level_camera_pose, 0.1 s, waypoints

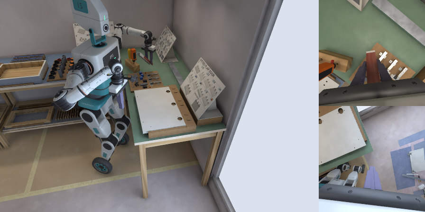R -213 749 895, 0 100 0, -32 0 -95, 0. L -89 898 1738, 2 100 7, 85 2 -52, 38. Base. Camera 1028, 1 64 77, 100 -1 0
R447687474500600500468500405000 L478725684502600507585502448038 B500500500

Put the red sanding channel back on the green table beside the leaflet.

L480724705507598520592502460028
